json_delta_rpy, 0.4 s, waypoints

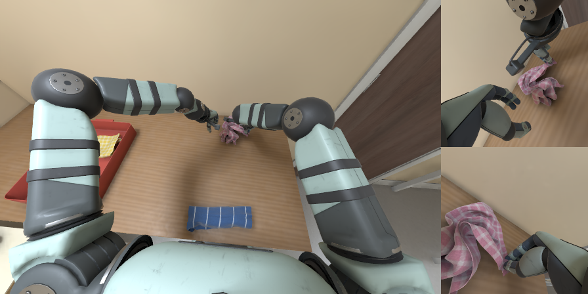R 634 -83 66, 0 1 -100, 89 -45 0, 0, tips 11 31 105, 16 40 105, 4 41 105, -8 36 47. L 584 85 135, 0 -1 -100, -95 31 0, 35, tips 13 -15 104, 20 -63 105, 5 -63 105, -8 -34 55. Base. Head 5 55. Camera 128 7 637, 57 5 -82, 9 -100 0

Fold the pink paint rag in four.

{"right": {"position": {"x": -12.1, "y": -14.9, "z": 40.3}, "rotation": {"roll": 0.0, "pitch": 0.1, "yaw": 0.0}, "thumb": {"thumb_x": 4.5, "thumb_y": 23.4, "thumb_z": -9.8}, "index": {"index_x": 0.0, "index_y": -10.8, "index_z": -4.6}, "middle": {"middle_x": 0.5, "middle_y": -9.8, "middle_z": -5.6}, "ring": {"ring_x": 0.0, "ring_y": 0.0, "ring_z": -0.1}}, "left": {"position": {"x": -0.1, "y": 0.1, "z": 0.0}, "thumb": {"thumb_x": 0.2, "thumb_y": -0.1, "thumb_z": 0.0}, "index": {"index_x": -0.2, "index_y": -0.4, "index_z": -0.4}, "middle": {"middle_x": -0.3, "middle_y": -0.7, "middle_z": 0.0}, "ring": {"ring_x": 0.0, "ring_y": 0.0, "ring_z": 0.1}}}
